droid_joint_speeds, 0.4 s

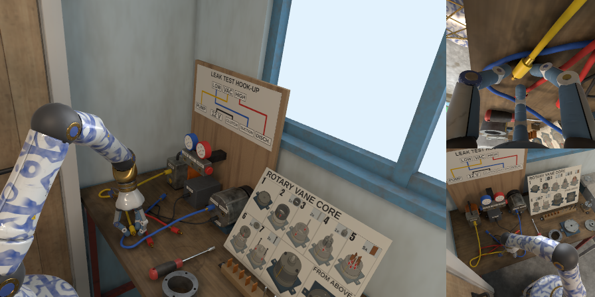R joints -9 26 14 109 -23 53 59, 469 95 821, 1 -22 -98, 93 -36 9, 33, tips 0 -24 147, 21 12 147, -21 12 147. Torso joints 417. Base. Camera -35 -638 1536, 72 56 -41, 65 -75 10

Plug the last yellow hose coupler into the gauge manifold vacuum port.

[-0.06, 0.06, 0.01, -0.09, 0.00, 0.04, 0.05, 0.77, 0.000, 0.000, 0.000, 0.000, 0.000, 0.000, 0.000, 0.000, 0.000, 0.000, 0.000, 0.000, 0.000]
